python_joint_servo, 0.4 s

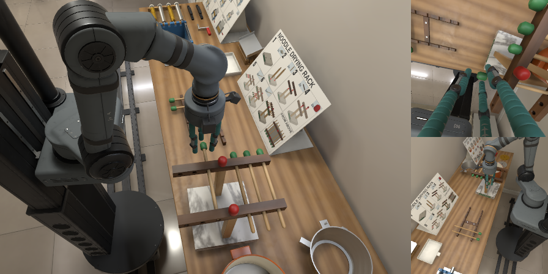R joints 45 -67 3 125 -18 62 122, 408 -19 230, -1 -2 -100, 90 -43 0, 42. Torso joints 799. Base. Camera 358 -462 900, 7 57 -82, 100 -8 3
arm.servo_j([0.777, -1.164, 0.059, 2.176, -0.311, 1.075, 2.123])
arm.gripper.move(0.042)
torso.move(0.799)
base.move(0.000, 0.000, 0.000)

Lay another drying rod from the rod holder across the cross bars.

arm.servo_j([0.709, -1.164, 0.083, 2.130, -0.303, 1.092, 2.169])
arm.gripper.move(0.031)
